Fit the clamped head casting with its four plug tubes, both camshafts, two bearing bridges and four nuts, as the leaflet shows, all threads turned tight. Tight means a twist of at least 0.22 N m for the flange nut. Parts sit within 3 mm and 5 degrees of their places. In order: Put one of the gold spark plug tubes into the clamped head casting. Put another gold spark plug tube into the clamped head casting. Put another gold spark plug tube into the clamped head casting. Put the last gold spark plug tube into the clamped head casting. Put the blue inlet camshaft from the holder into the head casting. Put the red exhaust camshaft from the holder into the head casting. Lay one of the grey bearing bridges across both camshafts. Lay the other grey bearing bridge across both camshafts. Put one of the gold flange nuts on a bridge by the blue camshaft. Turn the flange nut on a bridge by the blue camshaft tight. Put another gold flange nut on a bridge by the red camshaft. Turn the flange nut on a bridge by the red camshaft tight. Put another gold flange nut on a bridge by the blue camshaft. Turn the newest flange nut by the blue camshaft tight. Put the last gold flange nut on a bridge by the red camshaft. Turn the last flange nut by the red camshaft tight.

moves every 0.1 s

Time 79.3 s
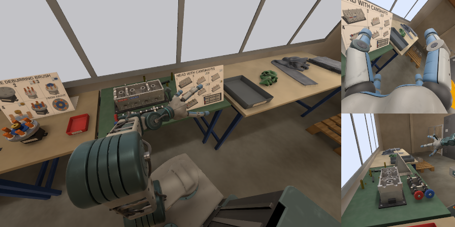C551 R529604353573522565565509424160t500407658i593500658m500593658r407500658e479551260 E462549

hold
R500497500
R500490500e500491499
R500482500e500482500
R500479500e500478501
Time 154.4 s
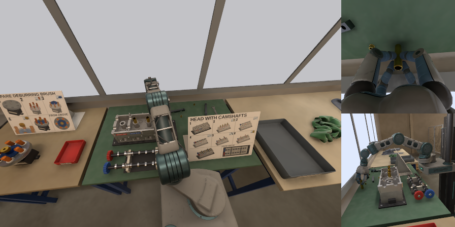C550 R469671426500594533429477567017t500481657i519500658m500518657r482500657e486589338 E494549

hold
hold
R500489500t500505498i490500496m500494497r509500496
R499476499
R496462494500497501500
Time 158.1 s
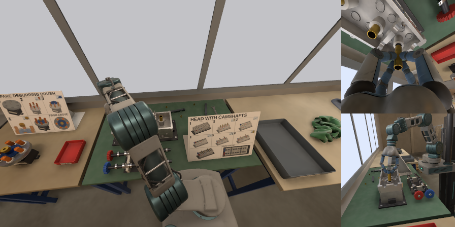C550 R422635356478595520403480489017t500482657i519500657m500518656r483500657e479559286 E494549

R502507498503501503500i486503493r512503494
R501505499i486503493r512503494
R501503500499500499500i486503493r512503494
R500502501498500497500i486503493r512503494
R498501502496500495500i486503493r512503494
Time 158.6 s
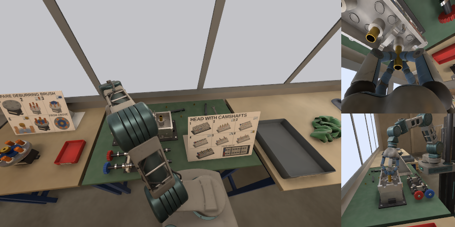C550 R423638356478595521403480490017t500482657i519500657m500518656r483500657e479559285 E494549

R496501503495500494500i486503493r512503494
R496502504495500495500i485503493r512503494
R497503502496500496500i486503493r512503494
R498502501498500497500i486503493r512503494
Ri485503492r512503494
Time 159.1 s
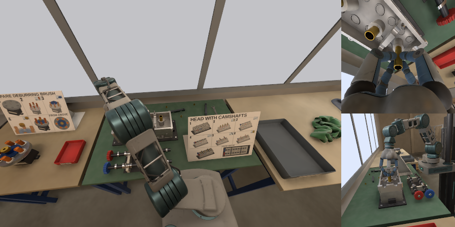C550 R421639357486598515401487491017t500482657i519500657m500518656r483500657e475562291 E494549

R501500500i485503492r512503494
Ri485503492r512503494
R500501500i486503493r512503494
R500506500i486503493r512503494
R500512500i486503493m500491496r512503494
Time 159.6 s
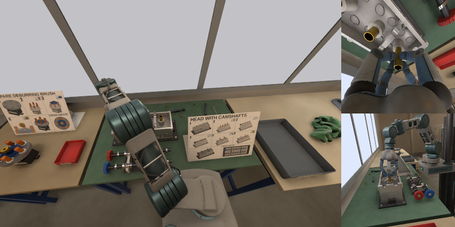C550 R421641357486598514401487491017t500482657i518500657m500518656r483500657e474562292 E494549

R500517500i485503493r512503494
R500518500i485503493r512503494
R500515500i485503493r512504494
R500510500i485503492r512504494
R500505500i485504492r512504494
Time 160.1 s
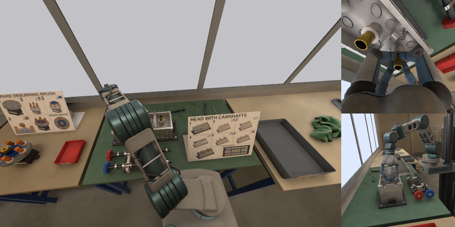C550 R421648357486598514401487491017t500482657i518500657m500518656r483500657e473564293 E494549

Ri486504493r512504494
Ri486504493r512504494
Ri486504493r512504494
R499502500t500506497i489503495m500493497r509503496
R499501500t500502499i496501499m500498499r503501499
R499500500t500499500i501500500m500501500r499500500
Rt500497500i503500500m500503500r497500500
Rt500495500i505500500m500505500r495500500
R500500500t500488500i513500500m500512500r487500499
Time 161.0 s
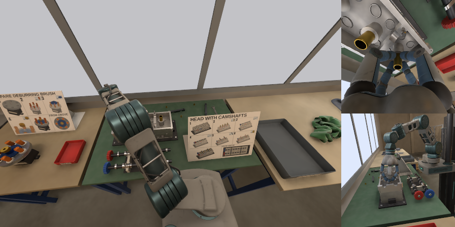C550 R421648357486598514401487491021t500479657i520500657m500520656r480500658e473564293 E494549

Rt500490500i514500500m500510501r489500500
Rt500494500i510500500r493500500
R500499501i503500500
R500491501i499500500
R500482500
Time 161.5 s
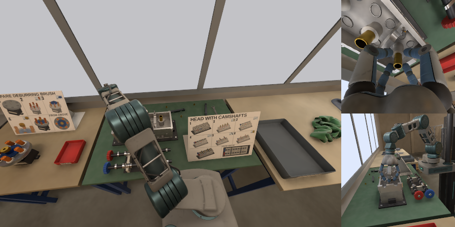C550 R421648357486598515401487491041t500469657i532500657m500530657r470500658e473564293 E494549

R501484499
R500493500e504494503
Re506492508
Re507492509
Re508493509
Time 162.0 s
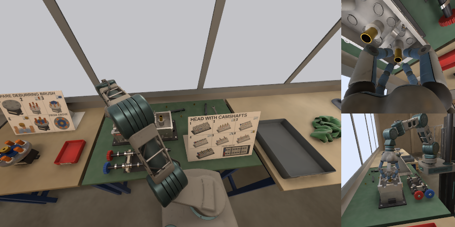C550 R421642357486598515401487491042t500469657i531500657m500530657r470500658e476560294 E494549

Re508494509
Re509495510
Re510495511
Re510496511
R501500500e510497511
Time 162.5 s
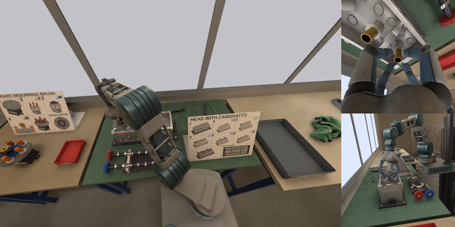C550 R421643357486598515401487491042t500469657i531500657m500530657r470500658e480557300 E494549

Re511498512
Re511499512
Re510500512
Re510501512
Re510502512
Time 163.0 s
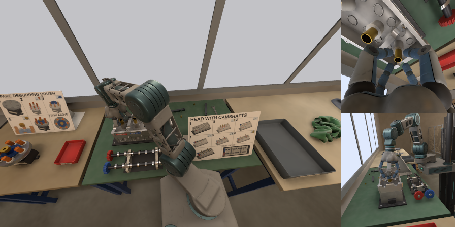C550 R421642357486598515401487491042t500469657i531500657m500530657r470500658e486557306 E494549

Re510503512
Re510503512
Re509504511
Re508505511
Re508506510
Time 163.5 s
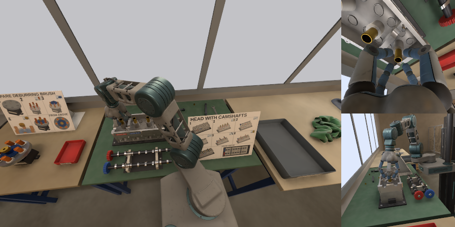C550 R421642357486598515401487491042t500469657i531500657m500530657r470500658e490559312 E494549

Re508507509
R501499500t500496500i504500501m500504500r496500500e508507508
R506491495501503502500t500490500i510500501m500510500r490500500e515499500
R512481487501508504500r490500500
R519485476501512506500m500507500
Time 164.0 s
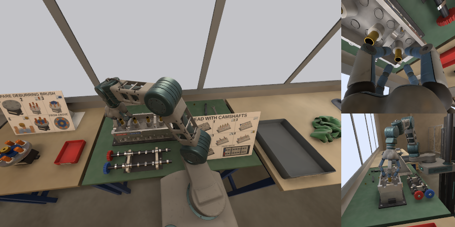C550 R424639354484597517401484496057t500461657i538500658m500537657r463500658e498559313 E494549

R525497467500514507500
R527506461499515506500
R527508458497515504500
R524509456496515502500
R522510455496515502500
